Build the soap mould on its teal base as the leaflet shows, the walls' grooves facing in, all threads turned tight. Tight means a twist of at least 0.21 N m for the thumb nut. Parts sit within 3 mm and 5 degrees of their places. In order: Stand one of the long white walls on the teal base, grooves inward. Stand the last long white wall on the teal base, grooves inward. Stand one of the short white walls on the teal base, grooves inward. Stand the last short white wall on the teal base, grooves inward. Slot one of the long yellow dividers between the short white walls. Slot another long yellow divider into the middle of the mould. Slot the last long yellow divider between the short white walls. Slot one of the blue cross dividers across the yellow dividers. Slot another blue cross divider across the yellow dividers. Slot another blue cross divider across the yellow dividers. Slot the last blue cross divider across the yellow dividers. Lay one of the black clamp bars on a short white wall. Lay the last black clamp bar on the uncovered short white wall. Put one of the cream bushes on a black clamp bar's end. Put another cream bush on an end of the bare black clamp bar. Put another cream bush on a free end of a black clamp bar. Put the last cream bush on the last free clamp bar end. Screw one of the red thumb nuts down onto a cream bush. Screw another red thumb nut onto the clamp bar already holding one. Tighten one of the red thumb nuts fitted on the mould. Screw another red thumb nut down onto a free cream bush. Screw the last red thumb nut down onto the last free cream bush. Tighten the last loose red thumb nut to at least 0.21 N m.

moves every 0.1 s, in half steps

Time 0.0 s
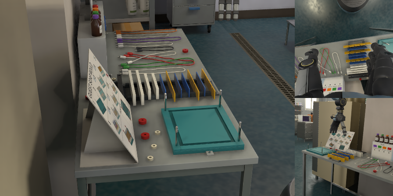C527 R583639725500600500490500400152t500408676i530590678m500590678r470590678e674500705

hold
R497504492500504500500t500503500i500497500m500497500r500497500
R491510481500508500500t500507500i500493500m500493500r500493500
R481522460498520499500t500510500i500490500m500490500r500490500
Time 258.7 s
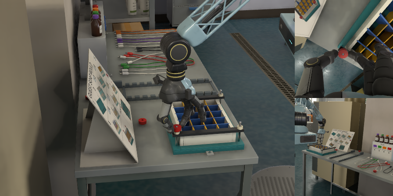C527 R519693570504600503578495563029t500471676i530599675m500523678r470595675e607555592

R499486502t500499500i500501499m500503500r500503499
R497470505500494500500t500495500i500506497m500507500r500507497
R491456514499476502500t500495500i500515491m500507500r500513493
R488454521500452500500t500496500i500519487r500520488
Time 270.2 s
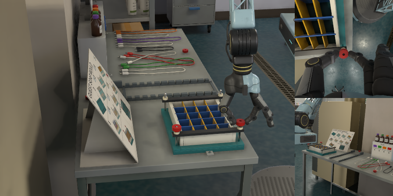C527 R574693576505600500599495490025t500474675i530606672m500522677r470595677e579532647

R502500501500612500500
R502502501500614500500
R502502501500614500500
R501502503500616500500
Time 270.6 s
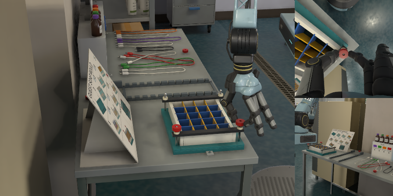C527 R574693576504600496571495430025t500474675i530606672m500522677r470595677e589526639

R499502502500618500500
R500502500500618500500
R499502502500618500500
R499502502500616500500
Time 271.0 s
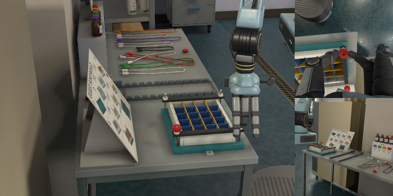C527 R574693576500600495487495401025t500474675i530606672m500523677r470595677e601523630

R499502502500616500500
R499502502500618500500
R501502503500618500500
R501502503500618500500
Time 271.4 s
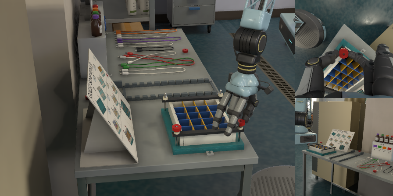C527 R574693576497600496425495434025t500474675i530606672m500523677r470595677e613522620

R500502504503616499500
R500502504503618499500
R500502504502618501500
R500502504502618501500
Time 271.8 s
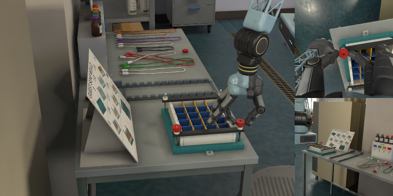C527 R573693576496600501402496520025t500474675i530606672m500523677r470595677e624523610

R502502505502616501500
R502504505500616500500
R502504505500618500500
R502504505503618499500e552530449
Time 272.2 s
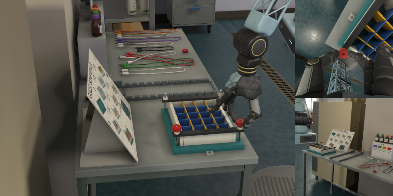C527 R573693576498600503448496585025t500474675i530606672m500522677r470595677e634527602

R502504505503616499500
R505504504502612501500
R504504506500612500500
R505504504501610498500
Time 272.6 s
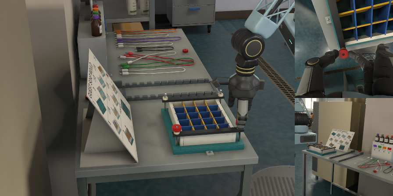C527 R573692576501600504524496597025t500473676i530606672m500522677r470595677e642533593

R503504504501586498500
R503504504503548499500e521520479
hold
hold
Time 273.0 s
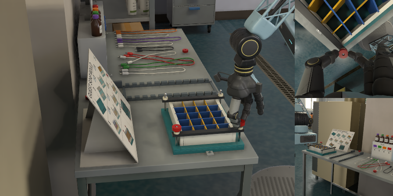C527 R573693576503600504561495579025t500473676i530606672m500522677r470595677e646536590

hold
R499500502500500500500
hold
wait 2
R500500500500500500500
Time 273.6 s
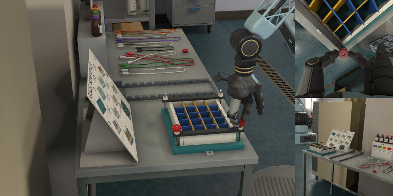C527 R573692576503600503562496579025t500474676i530606672m500522677r470595677e646536590

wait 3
R501502503500498500500t500513496m500482494
R503504504501494498500t500506498i500501500m500492497
R503504504501494498500t500499500m500500501
R503504504501490498500m500501500
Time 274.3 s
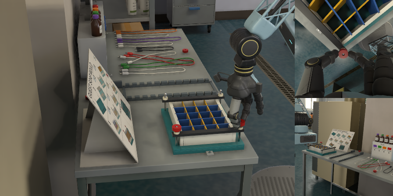C527 R573693576503600504559495580027t500472676i530606672m500522678r470595677e646536590

R503502504500470500500i500500501
R503502504500442500500t500499500i500500501m500501500
R502502501500416500500t500499500i500499501m500502500
R502500501500398500500t500498500m500503500
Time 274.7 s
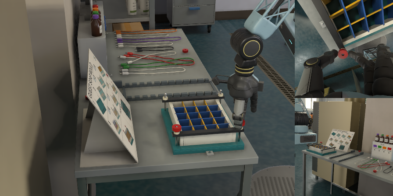C527 R573693576502600504529495596031t500470676i530605672m500524678r470595677e643533593

R502500501500388500500
R502498501500386500500
R500498500500386500500
R500498500500384500500
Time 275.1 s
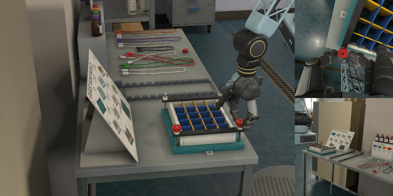C527 R574693576498600505452495588034t500469676i530606672m500526678r470595677e635528600

R500500500500384500500t500501500i500509494m500501500r500514493
R500500500500384500500i500513490m500502500r500519490
R500498500498384499500i500512491r500518489
R499498502498384499500i500509493r500512491
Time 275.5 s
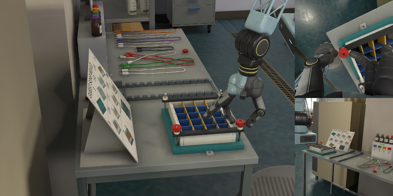C527 R574693576495600502403495525035t500469676i530616664m500528678r470611668e625524609

R497498501498384499500i500508494r500509493
R500500500500384500500r500510492
R500500500500384500500i500503497
R500498500500384500500r500504496
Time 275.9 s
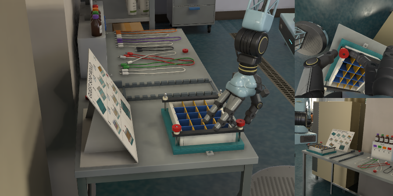C527 R574693576495600498416495446035t500469676i530623659m500528678r470622659e614522618

R499498502501384498500i500503497r500502498
R499500502501384498500e440504549
R499500502499384497500
R500500500498384499500i500504496
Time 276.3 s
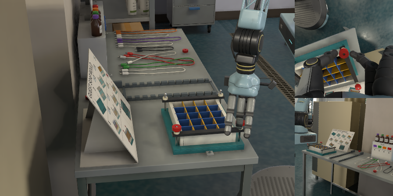C527 R574693576499600496482496402035t500469676i530622659m500528678r470624657e602523628

R499500502498384499500
R502502501500384500500
R499500502500384500500i500503497
R500500500500384500500
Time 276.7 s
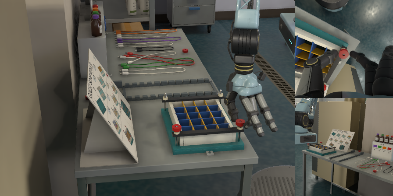C527 R574693576502600496551495414035t500469676i530622660m500528678r470624657e590526638

R499500502500386500500i500503497
R500500500500388500500
R500500500501388498500
R500500500501390498500e456532532
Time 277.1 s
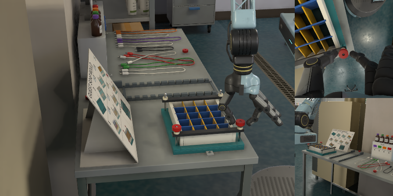C527 R574693576505600500599495486035t500469676i530621660m500528678r470624657e579532647

R498502499500412500500i500503497
R502500501500446500500
R502500501500476500500
Ri500503497
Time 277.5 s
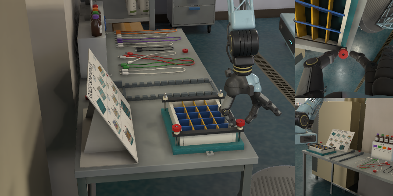C527 R574693576505600502595495530035t500469676i530620661m500528678r470624657e575536650

hold
Ri500503497
Ri500503497
Rt500502500i500506494m500498500
Rt500505500m500496500
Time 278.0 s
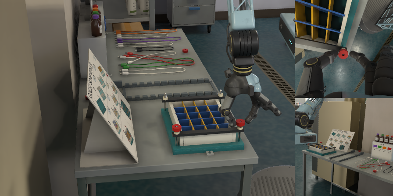C527 R574693576505600502595495530035t500470676i530618663m500528678r470624657e575536650

R500498500500502500500t500505500i500507494m500496500
R500498500500504500500t500500499m500496500
R502500501500510500500t500499499m500496500
R502500501500534500500t500499500m500495500
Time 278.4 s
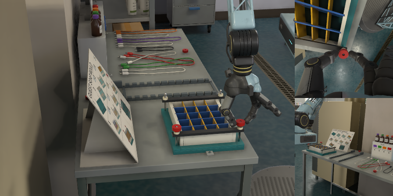C527 R574693576505600502596495529030t500471676i530623659m500524678r470624657e575536650

R500500500500562500500t500505499i500501499m500496499r500499501
R500500500500588500500t500511498i500497502m500489496r500494505
R500500500500602500500t500516495i500493506m500481492r500493506
R500498500500610500500i500491507m500480491r500492506
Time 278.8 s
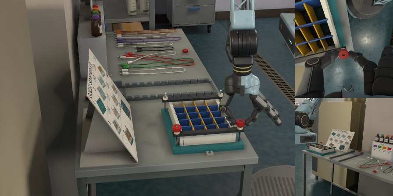C527 R574693576505600499596495473026t500473676i530618663m500522678r470620661e581531645

R500498500500612500500t500515495i500493505m500479492r500492506
R500498500500614500500i500494504r500492506
R500498500500616500500r500492505
R499498502500616500500i500501499r500492505
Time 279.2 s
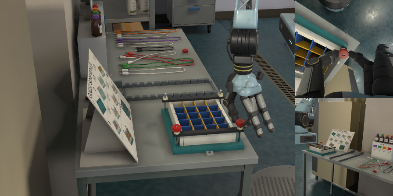C527 R574693576503600496548495413025t500474675i530605672m500522678r470611668e591526637

R499498502500616500500i500503498r500492505
R499498502500616500500r500492505
R499498502502616501500t500513496m500478491r500492505
R499498502502616501500
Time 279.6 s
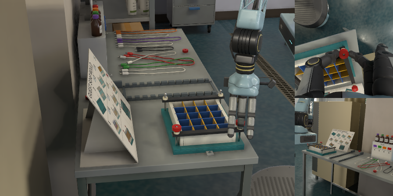C527 R574693576499600495469495405025t500475675i530605672m500523678r470601674e603523628

R499500502502618501500
R498500504500618500500
R500498504500616500500
R500498504502616501500
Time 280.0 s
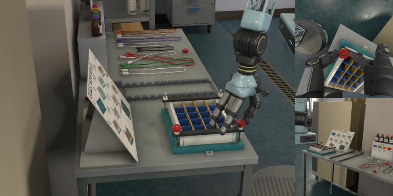C527 R574693576496600497409495458025t500474676i530605672m500522678r470598675e614522618

R500500504502616501500
R500500504502618501500
R501500507502618501500
R502500505503616499500
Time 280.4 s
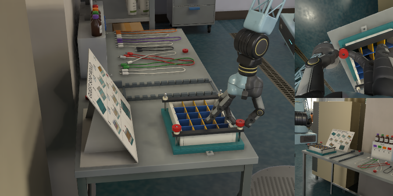C527 R573693576496600501404495528025t500474676i530605672m500522678r470598675e626524608

R502500505502616501500
R502500505500616500500
R504500506502616501500e553526452
R504500506501614498500
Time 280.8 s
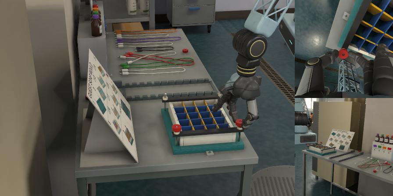C527 R573693576498600504464496593025t500473676i530605672m500522677r470598675e636529599

R505500504503614499500
R505500504503612499500
R505502504503610499500
R505502504500588500500e533526471
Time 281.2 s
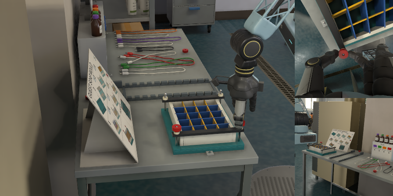C527 R573693576502600504541495591025t500473676i530605672m500522677r470598675e643534592

R503500504500556500500
R503500504501526498500
hold
hold
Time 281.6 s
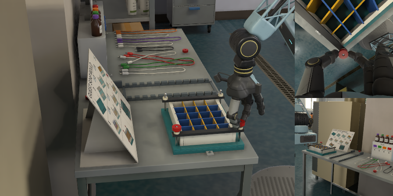C527 R573693576504600503564495577025t500473676i530605672m500522677r470598675e646537589

R504500502502496501500m500482493
Rt500506498i500501499m500492497
R504500502500494500500t500499500i500501500m500500501
R503500504501490498500i500501500m500501500
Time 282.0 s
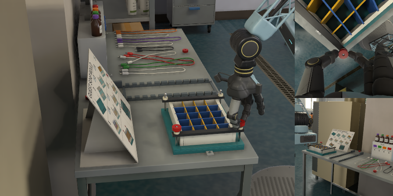C527 R573693576503600504562495578027t500472676i530604673m500522678r470598675e647537589

R503500504501468498500t500499500
R504502502500442500500m500501499
R502500501500414500500t500499500m500502500
R501500503500396500500t500498500m500504500
